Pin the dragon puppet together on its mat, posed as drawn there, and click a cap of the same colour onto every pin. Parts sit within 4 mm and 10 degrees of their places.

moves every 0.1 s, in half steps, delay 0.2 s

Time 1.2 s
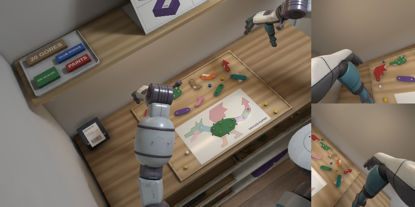C555 R577780517500600499428500569119t521486652i530630654m506630655e707737468 L449789440500600500572500431119t522514652i530370654m506370654e453790322

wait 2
R500502500 L500502500
Re501496502 Le501498497
hold
Re501488502 Le501490495
R500502500e501486502 Le501490495
Re503480501 Le502488492
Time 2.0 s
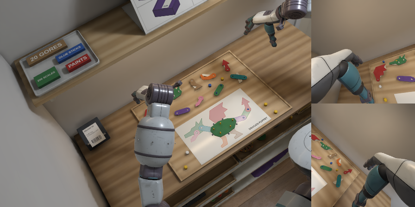C555 R577780517500600499428500569119t521486652i530630654m506630655e707736468 L449789440500600500572500431119t522514652i530370654m506370654e453789322

Re501482502 Le502490492
Re501480502 Le502486492
Re501480502 L500504500e502486492
R500502500e501476502 Le503484489
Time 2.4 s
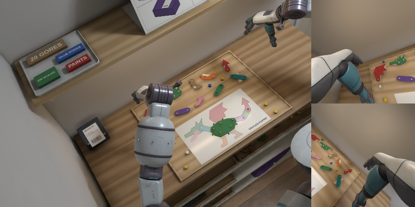C555 R577781517500600499428500569119t521486652i530630654m506630655e707733469 L449789440500600500572500431119t522514652i530370654m506370654e453787320

Re502474503 L500502500e503482489
Re502472503 Le503480489
Re502472503 Le503480489
Re500470504 Le505478488
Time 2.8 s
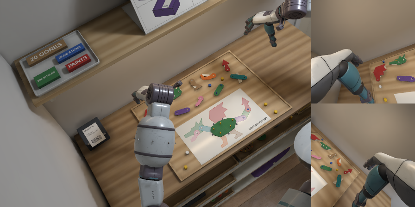C555 R577781517500600499428501569119t521486652i530630654m506630655e708728469 L449789440500600500572500431119t522514652i530370654m506370654e454783318

Re500468504 Le505478488
R498502501e499466503 L500502500e505476488
Re499468503 L500504500e505478488
Re499468503 Le506478490
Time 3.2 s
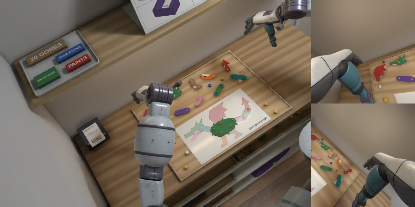C555 R577781517500600499428501569119t521486652i530630654m506630655e708721470 L449789440500600500572500431119t522514652i530370654m506370654e455779316

Re499466503 L500502500e506478490
Re498466504 Le506476490
R500502500e498466504 Le506476490
Re496464505 Le506474490
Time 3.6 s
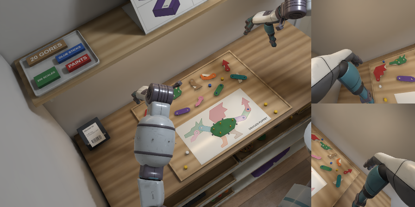C555 R577781517500600499428501569119t521486652i530630654m506630655e707714470 L449789440500600500572500431119t522514652i530370654m506370654e455774314

Re496462505 L500502500e507472489
Re493458504 Le507470489
Re493458504 Le508472490
Re491456505 Le510470489
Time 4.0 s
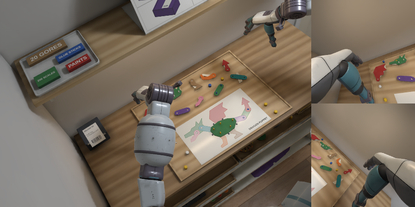C555 R577781517500600499428501569119t521486652i530630654m506630655e707707471 L449789440500600500572500431119t522514652i530370654m506370654e457768312

Re489454504 Le510466489
Re489454504 Le511466491
Re486454504 Le513466490
R498500501e486452504 Le514464492
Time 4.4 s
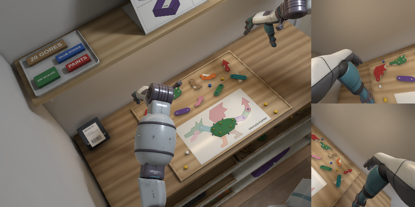C555 R577781517500600499428501569119t521486652i530630654m506630655e705697472 L449789440500600500572500431119t522514652i530370654m506370654e459762310

Re483452503 Le516462491
R500500500e483454503 Le517462493
Re482454501 L500500500e518460492
R500498500e484462500 L500498500e518466494
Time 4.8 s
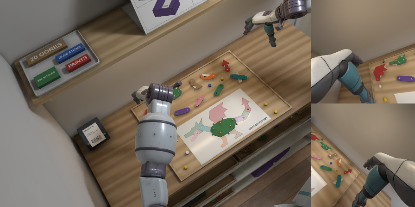C555 R577781517500600499428501569119t521486652i530630654m506630655e701687473 L449789440500600500572500431119t522514652i530370654m506370654e462754308

Re486470499 Le516472495
Re488476500 Le514480496
Re492478498 L500496500e512480497
R500494500e494482497 Le510482497
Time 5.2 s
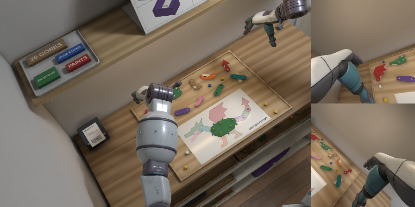C555 R577781517500600499428501569119t521486652i530630654m506630655e698679473 L449789440500600500572500431119t522514652i530370654m506370654e465747307

Re495486496 Le508486498
L500494500
R500494500e498490497 L500492500e506490499
hold
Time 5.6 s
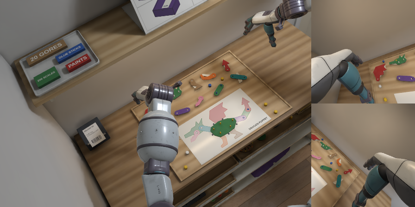C555 R577781517500600499428501569119t521486652i530630654m506630655e696675473 L449789440501600500572500431119t522514652i530370654m506370654e468744306

hold
hold
L500500500
R498494501
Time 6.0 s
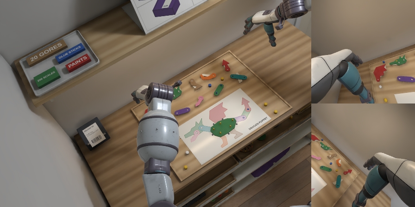C555 R577781517500600499428501569119t521486652i530630654m506630655e695673472 L449789440500600500572500431119t522514652i530370654m506370654e468742306

hold
Rm500499500
Ri498500500m500485501
Ri495500500m500447484
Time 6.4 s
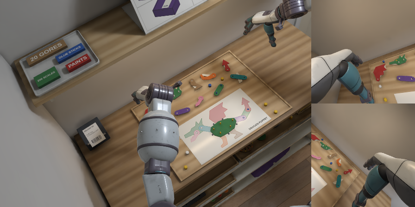C555 R577781517500600499428501569119t521486652i530630654m506630655e695674472 L449789440500600500572500431119t522514652i530370654m506370654e468743306

Ri493500499m502431455
Ri494500499m503448447
Rm502479462
hold
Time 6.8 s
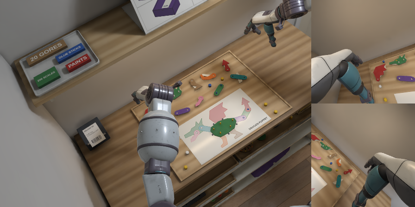C555 R577781517500600499428501569090t521486652i524629653m507564623e695674472 L449789440500600500572500431119t522514652i530370654m506370654e468743306

Rm500498492
Rm500500494
hold
hold
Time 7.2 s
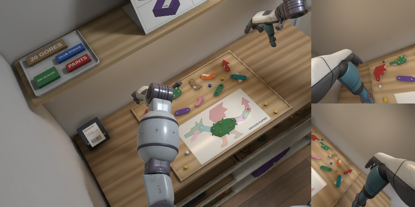C555 R577781517500600499428501569085t521486652i522629653m508554596e695674472 L449789440500600500572500431119t522514652i530370654m506370654e468743306

hold
R503502498496504500500t500502501i500491502 L500498500501500502500
R507504496489510502500t500506501i500487502 L501498497504500502500
R515508494481520504500t500509501i500486501 L501500495508500502500
R523512491471532506500t500511501i500489500 L502502492514502504500
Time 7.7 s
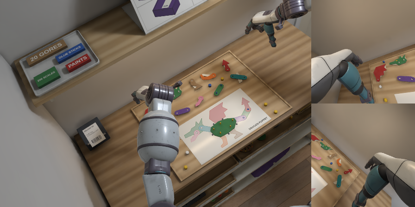C555 R578781517500600497429502571082t521487652i522624654m508554593e695674472 L449789440500600501572501431119t522514652i530370654m506370654e468743306

R530516487460544507500t500511501i500490500 L504502491517502506500
R533514485454554509500i500490497 L505502488519502505500
R536512486452558510500t500504499i501489492 L506500487520502507500
R536508486452560510500t500506499i502490486 L506502487520504507500
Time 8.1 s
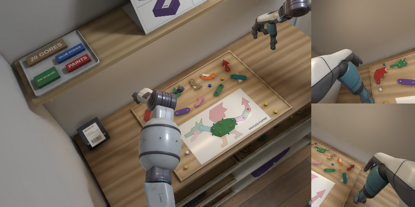C555 R582784514491596475449518584060t522501654i522608654m508554593e699677473 L449789439496599511571510431119t522514652i530370654m506370654e468745300

R533508485452560510500t500509499i502491484 L505504485520504507500
R530506487452558510500t500508498i502492490 L503506485522502506500
R528504488453558511500t500509492i501491496 L504506486522502506500
R526502489453558511500t502511484i501497499 L504504486519504505500
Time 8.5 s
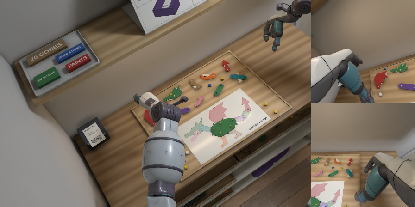C555 R588785510468582452486546588044t522509653i524593637m508554593e707683472 L450790436492596525569524432119t522514652i530370654m506370654e469749290

R524500490453556511500t502511482i500497499 L505504485519504505500
R524502490453554511500t501510488i500497500 L504506484519502505500e510516457
R522502490453554511500t500509495 L505508485519502505500e510518462
R517500490453554511500t500499502i500498500 L503506485517502506500e511520463
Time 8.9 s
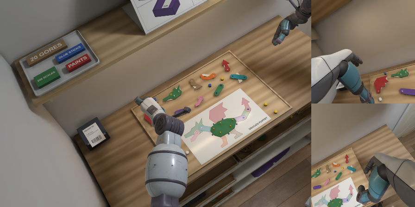C555 R592784507440560447514573566027t524524636i525587635m508554593e718692470 L451790434489591539566536434119t522514652i530370654m506370654e471754281

R516504491453552511500t501503499i501493497m500500497 L504510484517502506500e514524464
R514504492453550514500t500497499i500499500m501500500 L504508484517502506500
R511504491453548514500t500502499m500500501e539552479 L504506484517502506500
R508506490452546512500t500504500m500500502e525524483 L507508484516504504500
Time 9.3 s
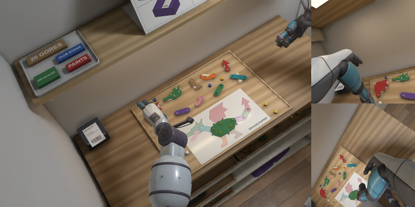C555 R595784506417537459526592529019t524528634i526581634m508554591e728703466 L452791431486585551564547439119t522514652i530370654m506370654e473758273

R502502492450544513500t501505499i501496499m500500499e517504485 L504508484516504504500
R499506491450544513500t501510497i502490496m500500496 L502512480516502504500
R493510492450542513500t500501500i500501500m500500501 L503512482515502505500
R490504494451540515500m500500502 L503504482515502505500
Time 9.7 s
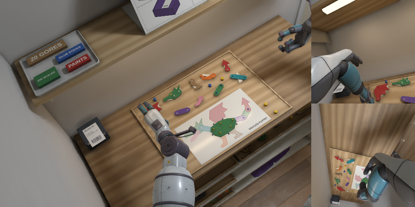C555 R595784505403517480519597486015t525532633i526580635m509554592e735709463 L453793428484578560560556443119t522514652i530370654m506370654e476763266

R489508493448538514500 L506508483514502504500
R484510493446538515500 L506512483514502504500
R478508494446536515500 L503508482514502504500
R472508496446534515500i500501500 L504510479514502504500
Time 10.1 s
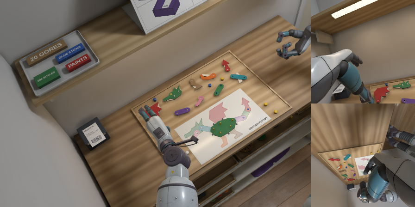C555 R593785504400504506501585448015t524533633i526583635m509554593e737711462 L454794425483571568558564449119t522514652i530370654m506370654e480769260

R467508496446534515500 L504510479512502505500
R463510496444534515500 L505512481512502505500e524530477
R459508497444532515500 L505510481512504505500
R455508499444530515500 L505510481511504503500
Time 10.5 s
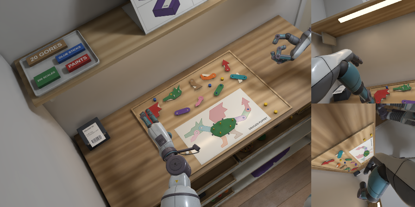C555 R587787504405502531476558422016t524533633i526584635m509554593e737719462 L455795420482564575555570454119t522514652i530370654m506370654e485776254

R451508499443530513500 L505510481511502503500
R447508501442530511500 L504510479511502503500
R444510500441528509500 L505512476511502503500
R443510501441528509500 L505510476509502504500
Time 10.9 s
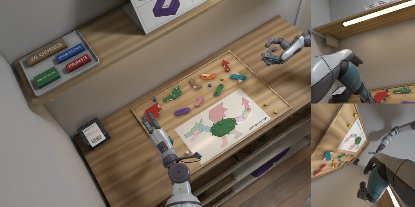C555 R578789505414511549453519414016t524533633i526584635m509554593e736734463 L456797417482557580552575458119t522514652i530370654m506370654e490782249

R441512502440530508500 L506510478509502504500
R439514503439530506500 L504510479508502502500
R439518503438530502500 L505512476508502502500e545546485
R440520505439530499500 L505510476508502502500e550550487
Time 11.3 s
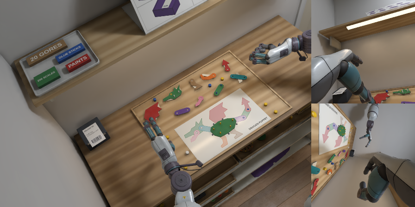C555 R566792506424531557436479426016t524533633i526584635m509554593e730750465 L457798412482551584549579462119t522514652i530370654m506370654e498791245

R444522503440530496500 L506510478508502502500e555554491
R450524502441530495500 L506510478508502502500e557556494
R457530502441534491500e449508528 L506510478506502503500e564560499
R461536500440536484500e444510526 L505512474505502501500e573566501
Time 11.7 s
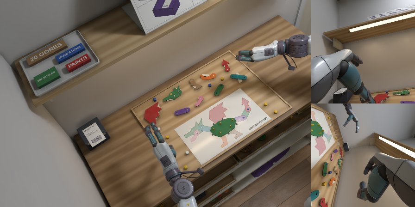C555 R554798506437557553422454457016t524533633i526584635m509554593e720756470 L458800407483546587547581466119t522514652i530370654m506370654e508800242

R468536498439538480500 L505508474505502501500e580568509
R480542493440540473500 L505512474505502501500
R496544493442542469500 L505510476505502501500e582566521
R509542492446544464500 L506512475505502501500e579560523
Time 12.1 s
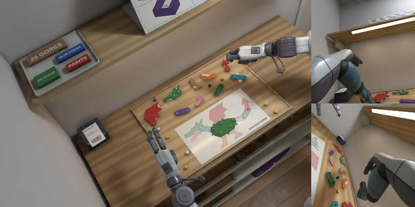C555 R547807504458584535411455501016t524533633i526584635m509554593e708757476 L460802402483543589546583468119t522514652i530370654m506370654e522813242

R523536491454542465500 L506512478e568548520
R528524488464534466500 L505506481503502501500e551534516
R526514494476524475500 L502502487e533520513
R519510496484516481500 L502506492e520512507
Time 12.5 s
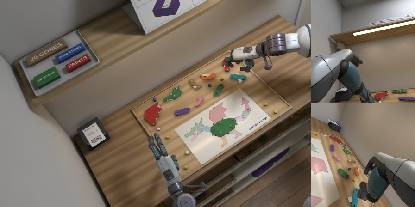C555 R551816501488599509410485540016t524533633i526584635m509554593e698759480 L461804397484540590544585470119t522514652i530370654m506370654e538825246

R511506498494508490500 L500500496e509506504
Le502502499
R500498500 Le499500498
R500498500500500500500 Le499498498
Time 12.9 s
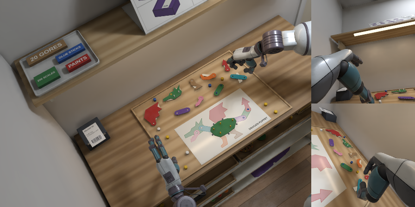C555 R555818500500600500413500550016t524533633i526584635m509554593e694759481 L461804396484540590544585470119t522514652i530370654m506370654e543828248

Le500500500
Le500500500
Le502500499
R500500500 L500500500
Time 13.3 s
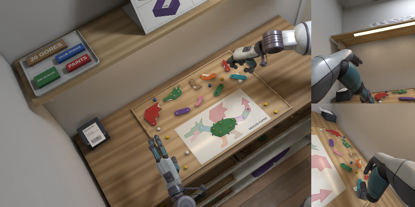C555 R555817500500600500413499550016t524533633i526584635m509554593e694759481 L461804396484540590544585470119t522514652i530370654m506370654e543828248

R500500500 B501502499
B504508498
B508515496
B511521493
